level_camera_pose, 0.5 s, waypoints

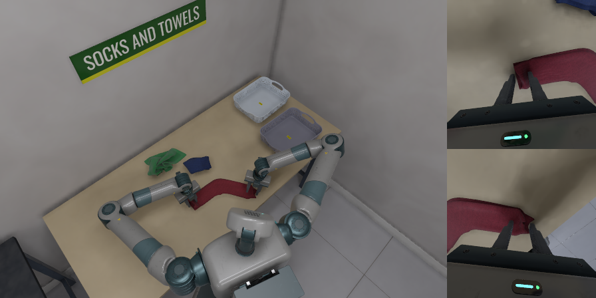R 181 1463 745, -10 99 -2, 96 9 -26, 45. L -153 1465 677, 8 99 6, 79 -10 60, 36. Base. Camera 1487, 1 82 58, 100 -1 0
R545866436490599498596509474045 L462866419508599506579490560036 B500500500

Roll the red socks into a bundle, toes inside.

R543869437490599499596509474029 L463869420509599506579490560026
